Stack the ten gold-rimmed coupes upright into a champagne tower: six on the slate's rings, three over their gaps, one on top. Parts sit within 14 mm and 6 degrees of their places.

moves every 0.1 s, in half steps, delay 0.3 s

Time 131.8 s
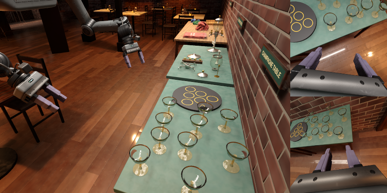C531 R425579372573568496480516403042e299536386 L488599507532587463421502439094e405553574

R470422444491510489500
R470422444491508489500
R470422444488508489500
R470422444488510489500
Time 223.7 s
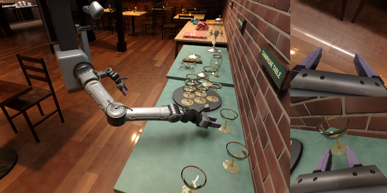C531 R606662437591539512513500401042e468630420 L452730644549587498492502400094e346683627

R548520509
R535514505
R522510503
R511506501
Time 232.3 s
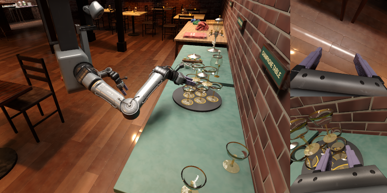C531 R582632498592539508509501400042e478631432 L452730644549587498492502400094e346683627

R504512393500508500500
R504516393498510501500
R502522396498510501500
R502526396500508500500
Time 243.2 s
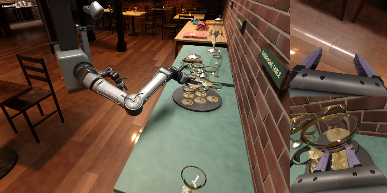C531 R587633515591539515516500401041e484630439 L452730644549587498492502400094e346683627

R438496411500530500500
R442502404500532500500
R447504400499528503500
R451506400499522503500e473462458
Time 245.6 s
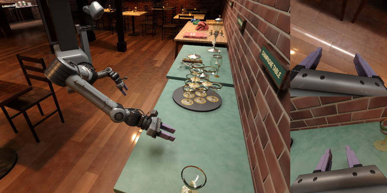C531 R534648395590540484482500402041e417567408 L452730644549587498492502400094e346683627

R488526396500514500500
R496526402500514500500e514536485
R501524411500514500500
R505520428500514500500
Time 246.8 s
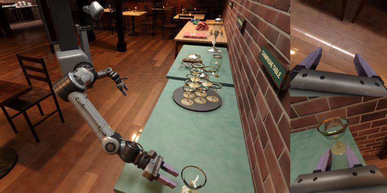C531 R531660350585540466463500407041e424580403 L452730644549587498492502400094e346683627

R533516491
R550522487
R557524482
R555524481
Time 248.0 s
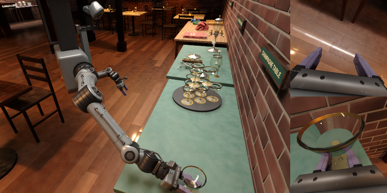C531 R549668344585540466463500407041e440595403 L452730644549587498492502400094e346683627

R500500500500500500460
R500500500498500501460
hold
R500500500500500500471
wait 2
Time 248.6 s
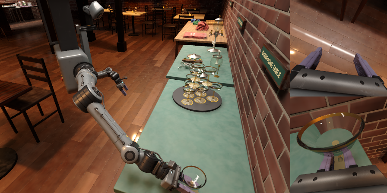C531 R549668344585540465463499407015e440595403 L452730644549587498492502400094e346683627

hold
R500498500
R499492504
R502480512
R505466528500498500500
R510454547500494500500
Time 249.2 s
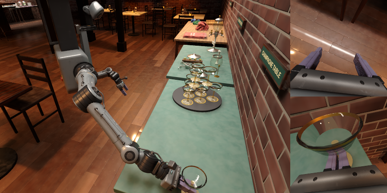C531 R549668345585540466463500407008e440594403 L452730644549587498492502400094e346683627

R514444567500492500500
R517438581500490500500
R518440589500490500500e465462503
R517442593500490500500
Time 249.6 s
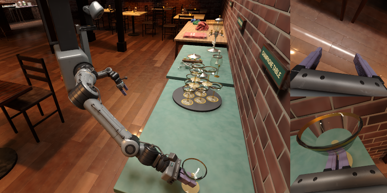C531 R550660352586540468465499406008e435587403 L452730644549587498492502400094e346683627

R518444595500488500500
R518450595500488500500
R519452597502488499500
R519456599502486499500
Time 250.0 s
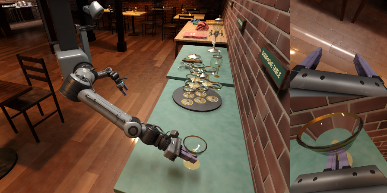C531 R554645375588540475473499404008e429579404 L452730644549587498492502400094e346683627

R519456599500486500500
R519456599500486500500
R521456598500486500500
R521454598500486500500e509500501
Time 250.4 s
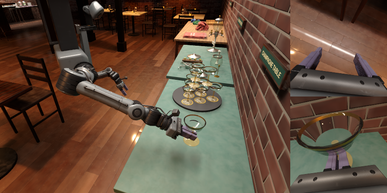C531 R558635397590540484483499401008e427574406 L452730644549587498492502400094e346683627

R520452597500486500500
R520448597500486500500
R520448597500486500500
R520448595500488500500
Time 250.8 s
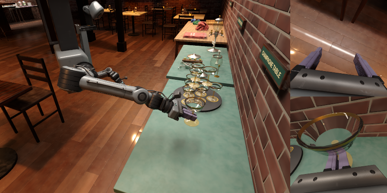C531 R562626417591540492492499400008e429573406 L452730644549587498492502400094e346683627

R520450597502488499500
R520452597502486499500
R519454599500486500500
R517456600500488500500
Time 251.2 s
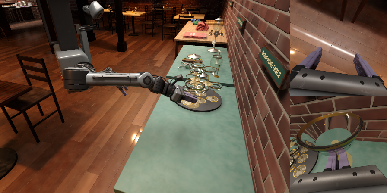C531 R566615438592540501502499400008e435574407 L452730644549587498492502400094e346683627

R518460602500488500500
R520462601500488500500
R520466595499490498500e559496531
R519468586501490497500e538448544
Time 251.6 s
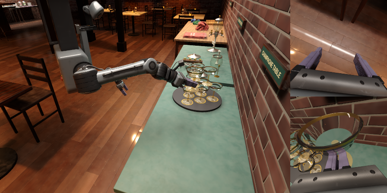C531 R571605463591540512513500401008e448579410 L452730644549587498492502400094e346683627

R519470593501490497500
R522472602500488500500
R528476607500488500500
R532480605502490499500
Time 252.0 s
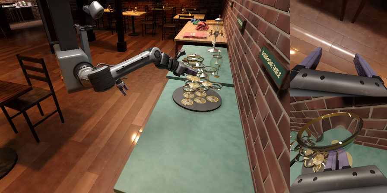C531 R575599480590540517519499402008e458571419 L452730644549587498492502400094e346683627

R534486600502492499500
R538490593499492498500
R536494581499494498500
R533496565
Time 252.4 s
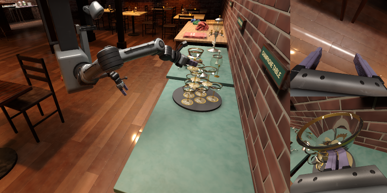C531 R582595506588540525527500404008e467558437 L452730644549587498492503400094e346683627

R525498542502498499500
R517498524e518506521
R508498512e511508507
Re505504502
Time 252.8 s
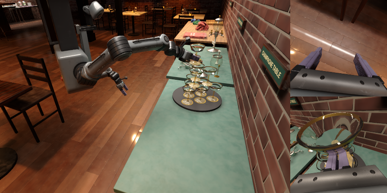C531 R589594521587540528530500405008e474555451 L452730644549587498492503400094e346683627

hold
hold
R511504502
R523512505e518514511
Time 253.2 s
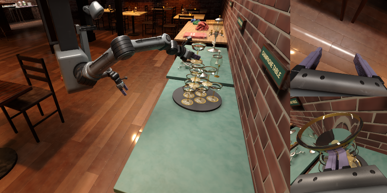C531 R590594523587540528530500405008e476556452 L452730644549587498492502400094e346683627

R530520509e527526512
R536526511499500498500e527526518
R536530511
R530528509
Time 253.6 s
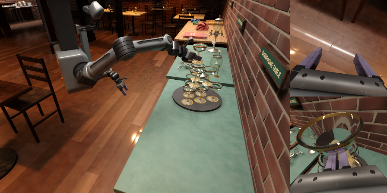C531 R595597524587540528530500405008e479559454 L452730644549587498492502400094e346683627

R521526506500500500500
R514522504
R507516502
R502510499
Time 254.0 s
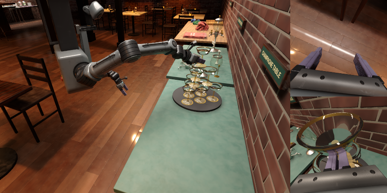C531 R601603526588540528531500405008e484562458 L452730644549587498492502400094e346683627

R500506500
hold
hold
hold
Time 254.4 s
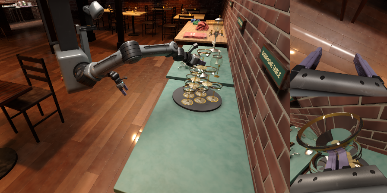C531 R602606526588540528530500405008e485564459 L452730644549587498492502400094e346683627

R500500500500500500540
R500500500500500500540
R500500500500500500540
R500498500500500500540
R500500500500500500534
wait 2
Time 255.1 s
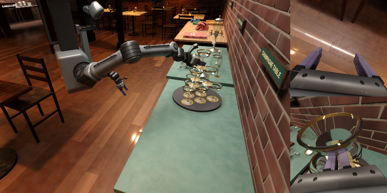C531 R602606526588540528530500405025e485563459 L452730644549587498492502400094e346683627

hold
R492496496
R478490493
R462484488
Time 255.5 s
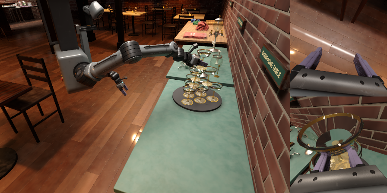C531 R602606526588540528530500405052e485564459 L452730644549587498492502400094e346683627

R447480482
R436478480
R426478477
R422478476e462500439
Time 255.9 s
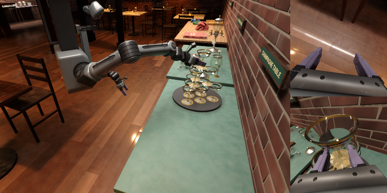C531 R596604524588540528530499405052e480561452 L452730644549587498492502400094e346683627

R419482475
R426486477
R438492479
R452496485
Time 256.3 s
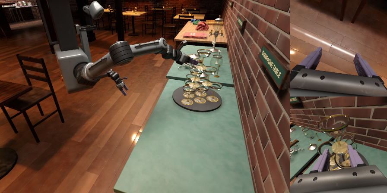C531 R579598519588539528530500405052e472561439 L452730644549587498492502400094e346683627

R467498490
R481500494
R492500496
hold
